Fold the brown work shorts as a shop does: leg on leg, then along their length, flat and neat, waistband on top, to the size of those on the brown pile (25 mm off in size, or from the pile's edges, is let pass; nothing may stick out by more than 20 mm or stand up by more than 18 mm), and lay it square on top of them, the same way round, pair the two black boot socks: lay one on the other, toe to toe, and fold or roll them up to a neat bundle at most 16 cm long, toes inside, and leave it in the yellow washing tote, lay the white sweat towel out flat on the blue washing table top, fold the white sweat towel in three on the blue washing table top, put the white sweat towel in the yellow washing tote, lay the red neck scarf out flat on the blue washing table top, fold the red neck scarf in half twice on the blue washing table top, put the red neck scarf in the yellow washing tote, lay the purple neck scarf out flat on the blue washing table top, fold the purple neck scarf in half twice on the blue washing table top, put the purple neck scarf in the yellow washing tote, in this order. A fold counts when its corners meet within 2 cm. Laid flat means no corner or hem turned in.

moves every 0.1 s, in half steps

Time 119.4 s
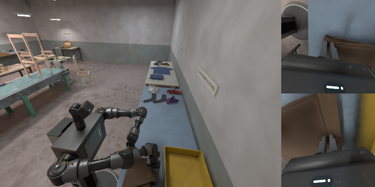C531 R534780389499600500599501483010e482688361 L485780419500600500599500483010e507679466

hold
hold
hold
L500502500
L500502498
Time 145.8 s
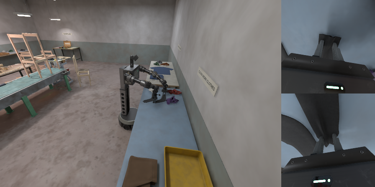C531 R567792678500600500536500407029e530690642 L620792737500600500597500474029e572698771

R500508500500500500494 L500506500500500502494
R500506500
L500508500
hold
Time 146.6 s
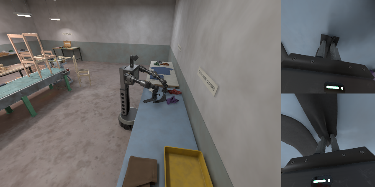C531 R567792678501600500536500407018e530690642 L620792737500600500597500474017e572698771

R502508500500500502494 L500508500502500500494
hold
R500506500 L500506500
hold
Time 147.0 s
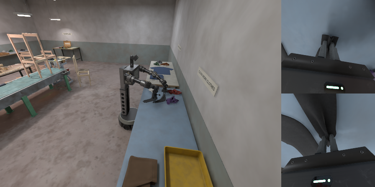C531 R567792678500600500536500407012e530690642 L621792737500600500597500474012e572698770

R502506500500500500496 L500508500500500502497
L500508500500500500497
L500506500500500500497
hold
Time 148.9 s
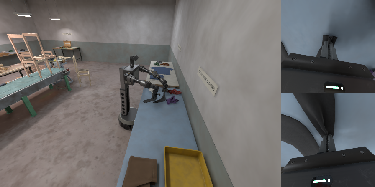C531 R567790678500600500536500407004e530689641 L621791737500600500597500474004e573696772

R494468503 L494466501
R490462504498500500500 L492460503500500502500
R488456502498500502500 L488456502
R486454502 L485454504500498502500
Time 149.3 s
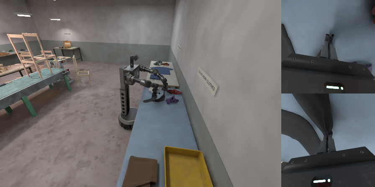C531 R565783678500600500536500407004e529684639 L619783737500600500597500474004e576688776

R482452503500498500500 L481452505
R478454503500498500500 L475452506500498500500
R476454502500498500500 L470454505500498500500
R472458502500498502500 L466458505500498500500
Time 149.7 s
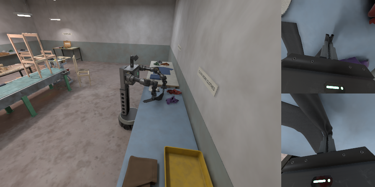C531 R561773679500600500537500407004e527678636 L614773738500600500597500476004e580679784

R470464501500496502500e488470486 L465464508500496500500
R466474501e488476488 L459472507
R463484498500496500500 L452484506500496502500
R460492490500496500500 L449492498500496502500
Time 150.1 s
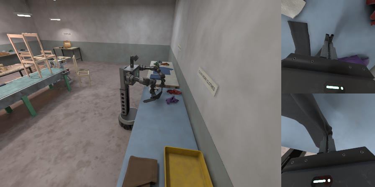C531 R555767679500600500539500408004e524673633 L606767740500600500598500478004e582674791

R461498482500496500500 L450498490500496502500
R464500475500496500500 L451500486500496500500e500496500
R465500473500496502500 L455502483500496500500e499498496
R470500476500496502500 L461500484e499498494
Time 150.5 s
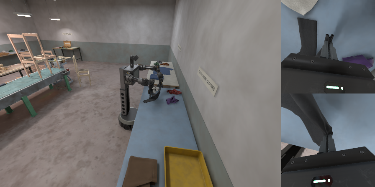C531 R547767674500600500542500409004e519672627 L596767737500600500598500481004e582673792

R474502480 L465502485500498502500e496498488
R481500483500498500500 L472500488e496498490
R486500486500498500500 L478500491500498500500e499506496
R493498491 L489496494e500500498
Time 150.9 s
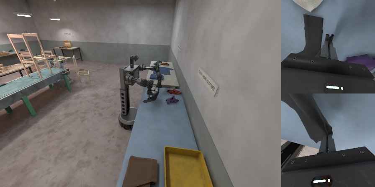C531 R543767670500600500543500410004e515673623 L590767735500600500598500482004e581674790

R493500495 L491500497
hold
hold
L500500500
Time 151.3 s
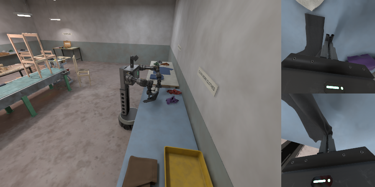C531 R542767670500600500544500410004e514673622 L589767734500600500598500482004e581674790

hold
R500500500
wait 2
R498502500 L498502500
R496504503 L496504503
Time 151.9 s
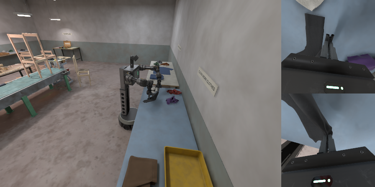C531 R542767670500600500544500410004e514673622 L589767734500600500598500483004e581674790

R495508505 L495510505
R491512507 L493514507500498500500
R487518510500498500500 L487518510
R485522510 L486522512
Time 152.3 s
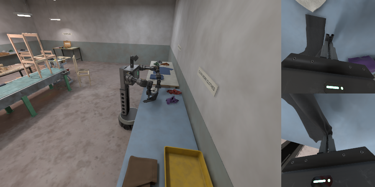C531 R540770671499600500544500410004e515675623 L587770736500600500599501483004e582676791

R484526513 L484526513
R480528515 L480528513
R480530515 L478528516
R480528515 L480528515
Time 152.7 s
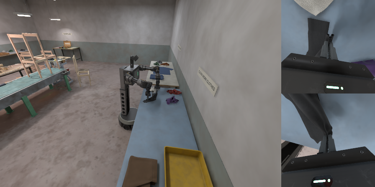C531 R536775674500600500544500410004e516680624 L583775738500600500599500483004e583680793

R480528515500498500500 L480528515500498500500
R478528516 L478528516
R478528516 L480528515
R478528516e510518513 L478528516
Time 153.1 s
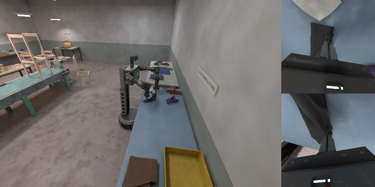C531 R532781677500600500545500411004e518685625 L579781742500600500599501484004e583684795

R480528515e510518513 L480528517
R480528515 L480528517500498500500
R482528515 L482528515
R484526513 L483526511
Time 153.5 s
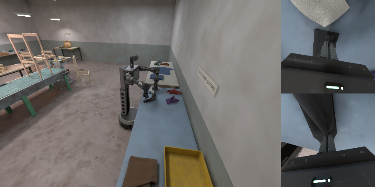C531 R528787680500600500545500411004e520690628 L575787745500600500599501485004e583689797

R487522508 L487522508
R491516506 L491518507
R495510505 L495510505
R497506505 L496506503
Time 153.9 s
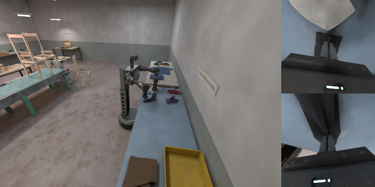C531 R526791682500600500545500411004e520693629 L573791746500600500599500485004e583691798

R498504502
hold
hold
L500500500
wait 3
L500500500
hold
hold
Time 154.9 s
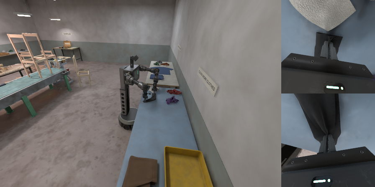C531 R526791682500600500545500411004e520693629 L573791746500600500599500485004e583691798

hold
R500502500500500500510 L500500500500500500510
R500502500500500500506 L500502500500500500506
L498504500
R500500500
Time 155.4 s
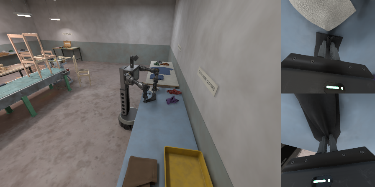C531 R526791682500600499545500411010e520694629 L573791746500600500599500485014e583692798

hold
hold
R500500500500500500508 L500502500500500500508
hold
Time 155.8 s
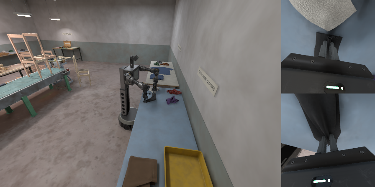C531 R526791682500600500545500411018e520694629 L573791746500600500599500485017e583692798

hold
hold
R500500500500500500508 L500500500500500500508
hold
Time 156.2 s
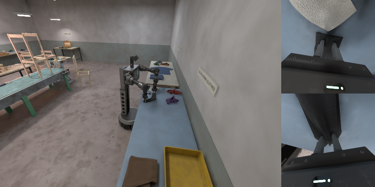C531 R526791682500600500545500411026e520694629 L573791746500600500599500485026e583692798

R500500500500500500508 L500500502500500500508
hold
R500502500500500500508 L500500500500500500508
hold
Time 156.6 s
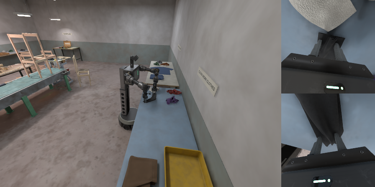C531 R526791682500600500545500411042e520694629 L573791746500600500599500485042e583692798

R500500498500500500508 L500500500500500500508
hold
R500500500
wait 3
R500496500500498500500 L500498500
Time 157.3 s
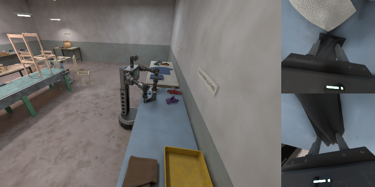C531 R526791682500600499545500411050e520694629 L573791746500600500599500485050e583692798

R500492500 L500492500500502500500
R500484500500496500500 L500482500
R498474500500494500500 L500474500500504500500
R498466500500490500500 L500466500500508500500
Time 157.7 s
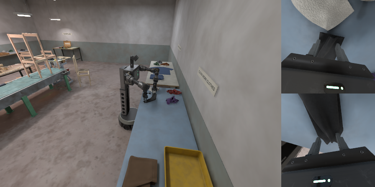C531 R526788682500600500548500412050e520691629 L573788746500600500599500483050e583690799

R500460500500484502500 L500458502500514500500
R498458498500474502500 L501452504500522500500
R495460497500466500500 L501450506500526500500
R493462495500462500500 L500452510500530500500
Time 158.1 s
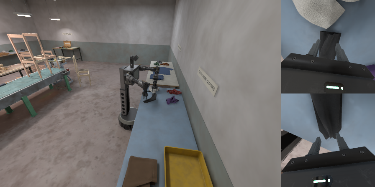C531 R526780682500600500562500422050e520684628 L573778747500600500595500469050e584682800

R493464493500462500500 L500454514500530500500
R493470491500464500500 L501460518500528500500
R491478491500468500500 L501466518500526502500e501462518
R491486493500474500500 L501474516500522502500e501470516
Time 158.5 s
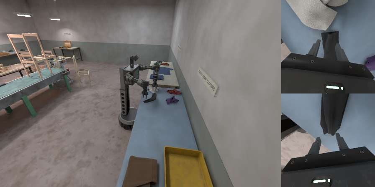C531 R524773680500600500580500440050e518679625 L573770750500600500587500451050e584675804

R493490495500480500500 L502480514500516500500
R495494495500486500500 L500488510500510500500
R497496496500492500500 L501492506500506500500
R498500498500496500500
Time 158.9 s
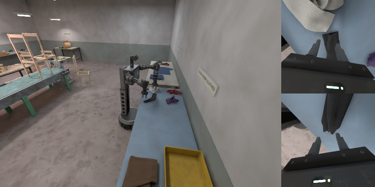C531 R523772679500600500586500449050e517678624 L573767753500600500582500443050e584672806

L500498502
hold
hold
hold
R500500500500498500500
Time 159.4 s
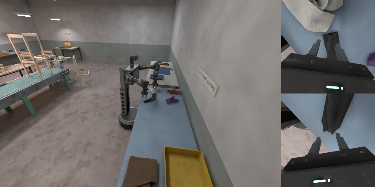C531 R523772679500600500587500450050e517678624 L573767753500600500582500443050e584671807

R502500500500494500500
R502502500500488500500
R504504497500484500500e503494506
R506506497500478500500
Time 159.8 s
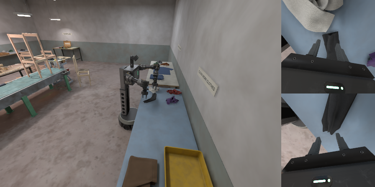C531 R523773678500600500591500458050e517678624 L573767753499600500582500443050e584672807

R506506497500472500500
R506508497500466500500
R508510497500464500500
R508512497500462500500
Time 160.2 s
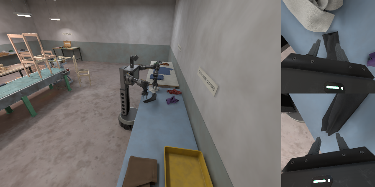C531 R525774678500600500598500481050e517679624 L573767753500600500582500443050e584672807

R506512497500462500500
R502512500500462500500
R502510500500462500497
R502510502500462500500
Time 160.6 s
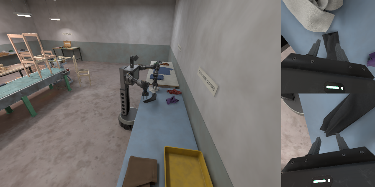C531 R525777678500600500600500509049e517681624 L573767753500600500582500443050e584672807

R502510502500462500500
R500510502500462500500
R500510500500460500500
R500512500500462500500
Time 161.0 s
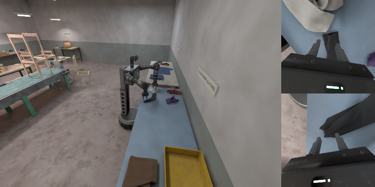C531 R526779678500600500593500537047e517683624 L573767753499600500582500443050e584672807

R502516502500464500500
R500524502500468500500
R500530500500476500500e503518506
R500536500
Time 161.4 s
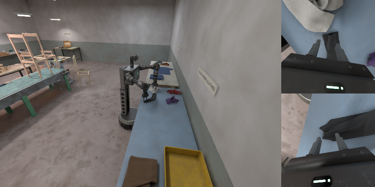C531 R526784678499600500584501555047e517687625 L573767753500600500582500443050e584672807

R500536500500496500500
R498528500
R500518500
hold
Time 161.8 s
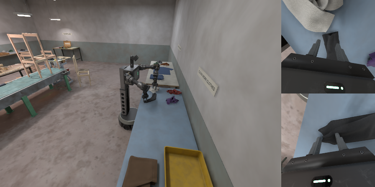C531 R526790678499600500583501556047e517691626 L573767753499600500582500443050e584672807

hold
hold
R500502500
R500504500
R500504500
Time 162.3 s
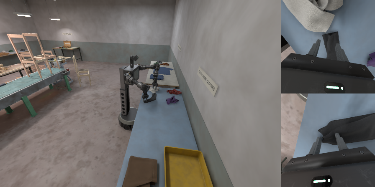C531 R526790678499600500583501555047e517692626 L573767753499600500582500443050e584672807

R500504500
R498506500
R498506500
R500506500
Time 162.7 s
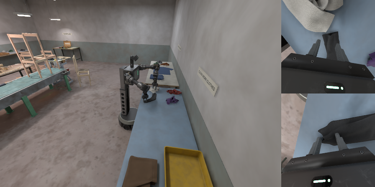C531 R526791678500600500583501555047e517693626 L573767753500600500582500443050e584672807

hold
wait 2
R500504500500500500494
R502504502
R505504503500500500490
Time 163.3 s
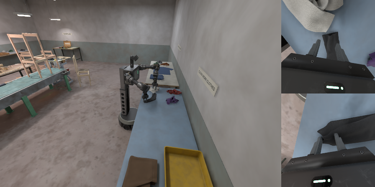C531 R526791678500600500583500555037e517693625 L573767753500600500582500443050e584672807

R505504503
R505504503498500502492
R507504503
R507504503498500500494
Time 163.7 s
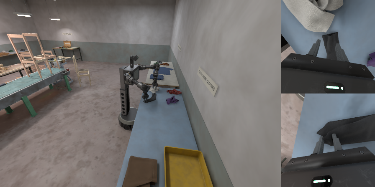C531 R527791679500600500583500555023e518693626 L573767753500600500582500443050e584672807

R507506503
R505504503500500500494
R507504503
R505506503500500502494
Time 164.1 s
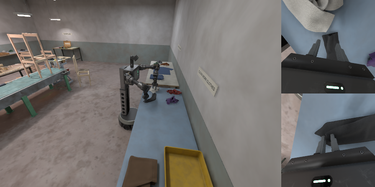C531 R529791680500600500583500556012e519693627 L573767753500600500582500443050e584672807

R507504503
R507504503498500500496
R507506503
R505506503
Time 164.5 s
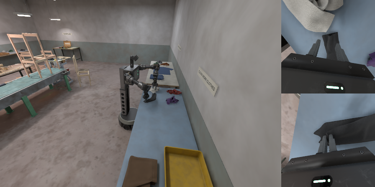C531 R530791681500600500583501556008e520693628 L573767753500600500582500443050e584672807

hold
R502504502
R502504500
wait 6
R500506500
hold
hold
R502504500
hold
hold
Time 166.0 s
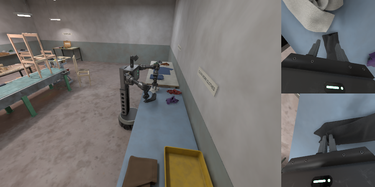C531 R530791681500600500583501556008e520693629 L573767753500600500582500443050e584672807

hold
hold
R500506500
hold
hold
R502504500
hold
hold
hold
R500506500
hold
R500504500
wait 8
R500506500
hold
hold
R500504500
hold
hold
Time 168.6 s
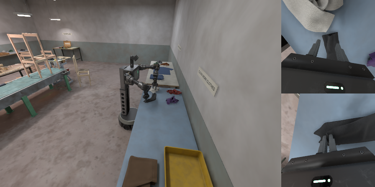C531 R530791681500600500583500556008e520693629 L573767753500600500582500443050e584672807

hold
hold
hold
R500506500
hold
hold
R500504500
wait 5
R500502500
R500500500502500498525
R498496498503500495500
R495492497505500493539
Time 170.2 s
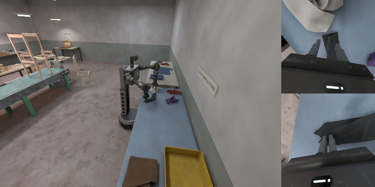C531 R530791681501600501583499556008e519693627 L573767753499600500582500443050e584672807

R493494495505500493500
R493502495503500493500
R495506497
R500506500502500500500
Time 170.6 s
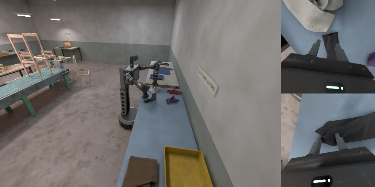C531 R529790680505600503583494555046e516694624 L573767753500600500582500443050e584672807

R500504500
hold
hold
hold
hold
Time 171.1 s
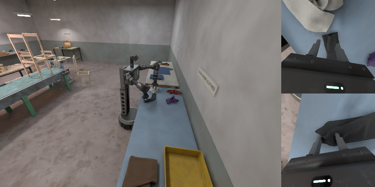C531 R529791680505600504583494555046e515694624 L573767753500600500582500443050e584672807

R500504502
R500506502
R500506500
R500506500
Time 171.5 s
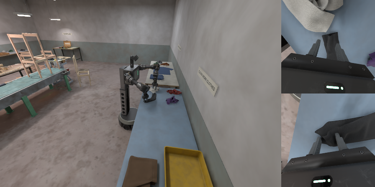C531 R529791680505600504583494555046e515694624 L573767753500600500582500443050e584672807

hold
hold
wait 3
R500506500500500498494
R502504502
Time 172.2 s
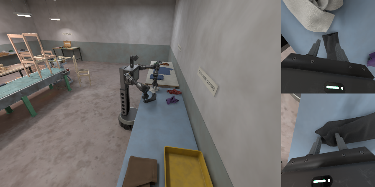C531 R529791680505600503583494555046e515695624 L573767753500600500582500443050e584672807

R505504503502500498488
R507504505
R507504503502500498494
R507504505501500496500
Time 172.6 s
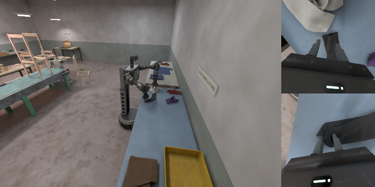C531 R530791681507600504583492555029e515695624 L573767753500600500582500443050e584672807

R507504505501500496494
R507504505503500495500
R507504503503500495494
R507504503505500495500
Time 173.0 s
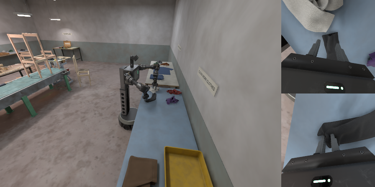C531 R531791682510599506583488555017e514695623 L573767753500600500582500443050e584672807

R505504503505500493494
R507504505507500491500
R505504503505500493496
R507504503503500495500
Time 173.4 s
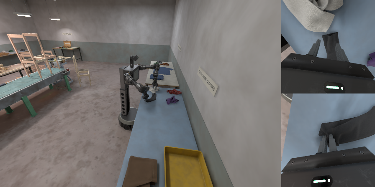C531 R532791682515598510582482555008e511697621 L573767753500600500582500443050e584672807

R505504503
hold
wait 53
R500502500
R498496498
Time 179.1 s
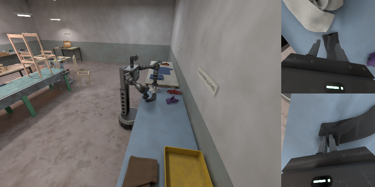C531 R533791683516598510582481555008e511697621 L573767753500600500582500443050e584672807

R498490498
R496482499
R496478499
R500472500497500505500
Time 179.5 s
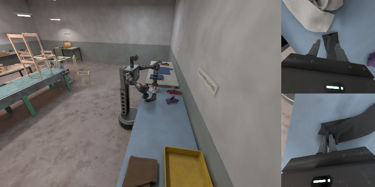C531 R532788682516598510582481555007e510695620 L573767753499600500582500443050e584672807

R505470503493500509500
R509472507492500513500
R514476510490500514500
R518480511490500516500
